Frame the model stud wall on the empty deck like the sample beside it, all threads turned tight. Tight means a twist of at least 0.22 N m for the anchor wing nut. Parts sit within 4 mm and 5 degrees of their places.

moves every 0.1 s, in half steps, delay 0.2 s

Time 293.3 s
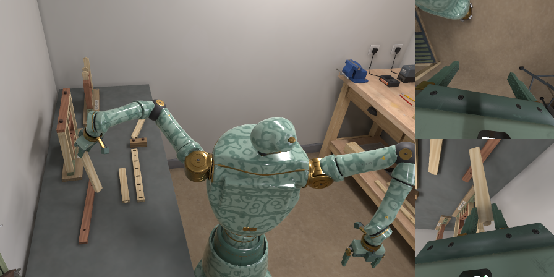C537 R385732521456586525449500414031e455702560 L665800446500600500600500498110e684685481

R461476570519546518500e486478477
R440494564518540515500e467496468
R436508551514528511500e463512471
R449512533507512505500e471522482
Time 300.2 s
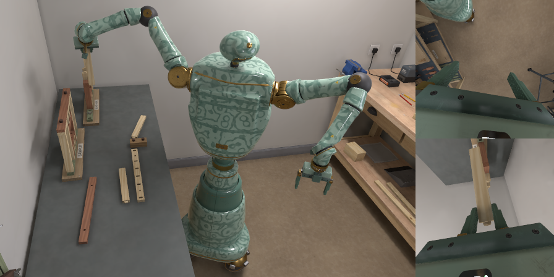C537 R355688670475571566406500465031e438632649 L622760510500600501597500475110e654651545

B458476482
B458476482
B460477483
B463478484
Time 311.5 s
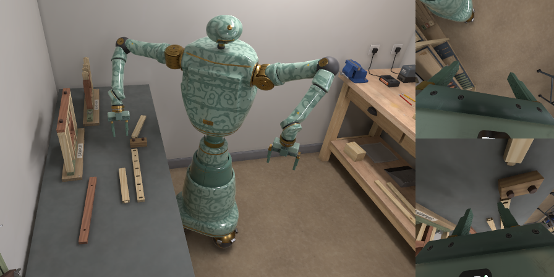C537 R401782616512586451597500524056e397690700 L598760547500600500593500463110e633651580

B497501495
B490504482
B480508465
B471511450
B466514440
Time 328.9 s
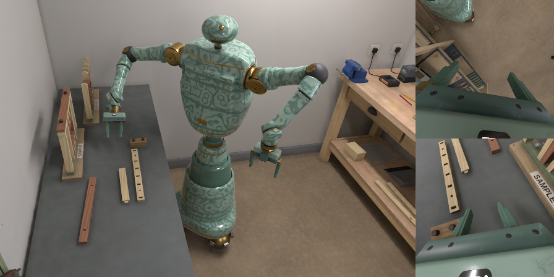C537 R394782607507571430401500490056e402708713 L578760534500600500586500449110e617651562

B525528535
B522524530
B518520525
B514515519
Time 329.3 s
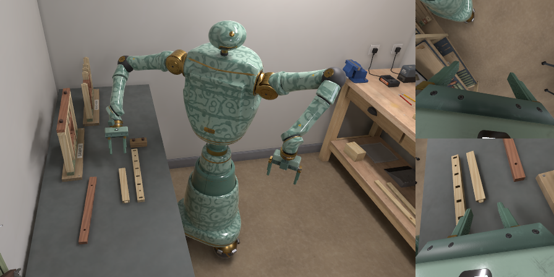C537 R406782576515571431402500479056e402708681 L597760524500600500591500458110e632651556

B509509512
hold
hold
hold
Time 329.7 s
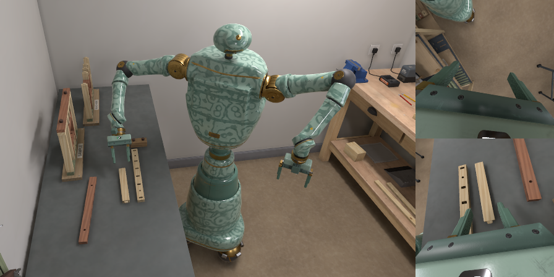C537 R412781562518571432403499474056e403708665 L606760520500600501593501463110e641651553

hold
hold
R501514496
R501532494
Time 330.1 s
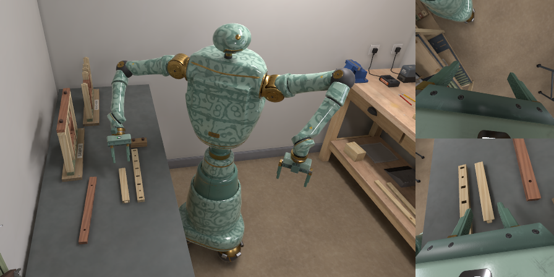C537 R412781563518571432403499474056e403708664 L605760521500600500593500463110e641651553

R501546496
R501554496
R500548498
R500534500
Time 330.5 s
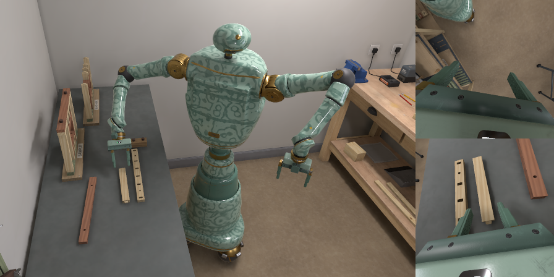C537 R412789562518571432403500474056e405714664 L605760521500600500593500463110e641651553

R500520502
R500510502
R500504500
hold
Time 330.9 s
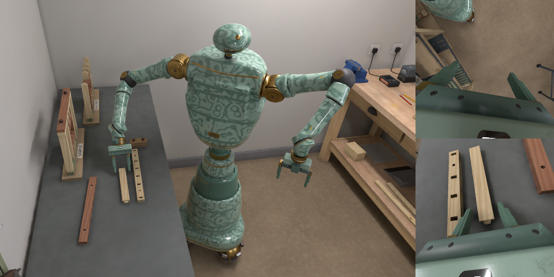C537 R412796562518571432403500474056e407721663 L605760521500600500593500463110e641651553

hold
R500498502500500500460
R500498502500500500460
R500498500500500500460
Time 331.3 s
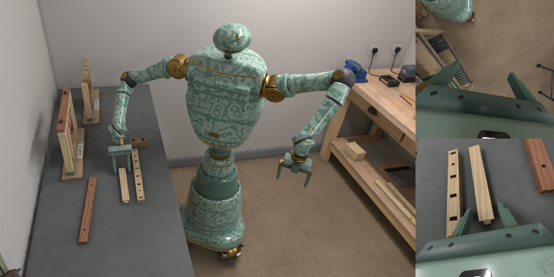C537 R412796562518571432403499474056e408722662 L605760521500600500593500463110e641651553

R500500500500500500490
R500500500500500500490
R500500500500500500490
hold
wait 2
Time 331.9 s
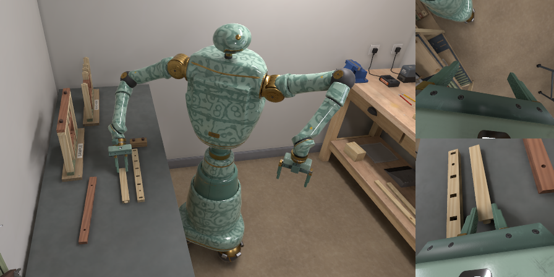C537 R412796562518571432403500474031e408722662 L605760521500600500593500463110e641651553

hold
R500492500
R500482502
R493466507
R485452514
R469436525
R457426535498498500500
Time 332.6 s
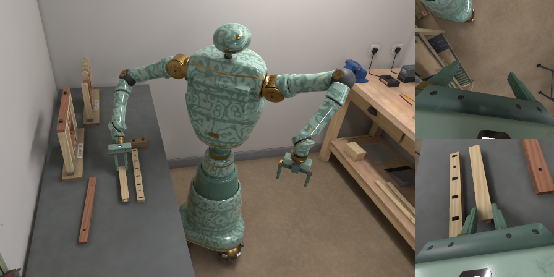C537 R411792562518571432403499474031e406718663 L605760521500600500593500463110e641651553

R457428537502496500500
R462438532506496501500
R462442532508496503500
R453434544511494506500e503392492
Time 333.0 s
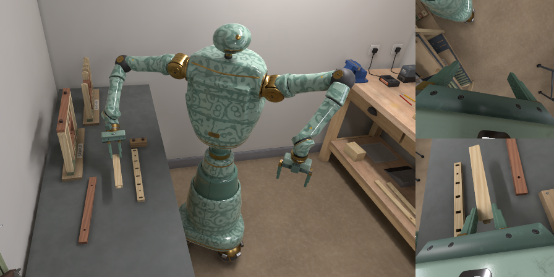C537 R403778569518571432404499473031e401698666 L605760521500600500593500463110e641651553

R446422561515492507500e518406522
R451420580517492509500e529416540
R460426594519492509500e537428552
R473434603523490510500e542440559
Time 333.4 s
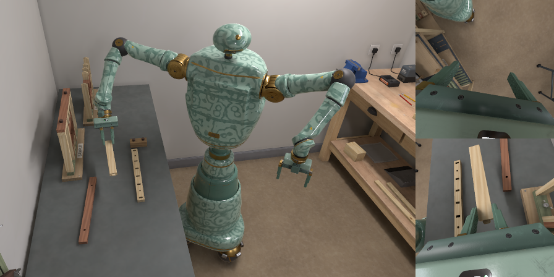C537 R393764579518577439405498468031e402674664 L605760520500600500593500463110e641651553

R482444611524490513500e548450562
R491452616526490515500e555444555
R498458622528492515500e562434542
R506462625530494516500e565430532
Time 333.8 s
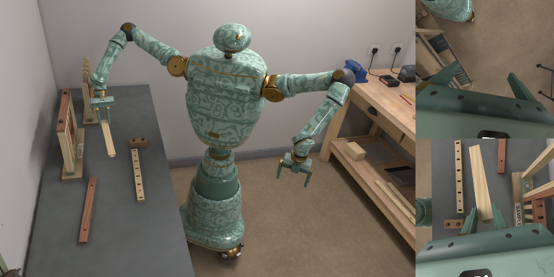C537 R387749600515587453408494461031e411660676 L605760521500600500593500463110e641651553

R510466626532494516500e569442535
R512468626534498516500e570454537
R512470626536500517500e574458532
R511468628538504517500e572464527
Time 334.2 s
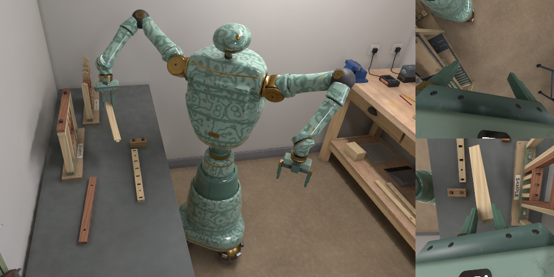C537 R387741626505596473411492455031e425646685 L605760521500600500593500463110e641651553

R511468628540506517500e571478533
R511470618536508515500e564536573
R510476603532508512500e552606607
R505478596532508512500e539654609
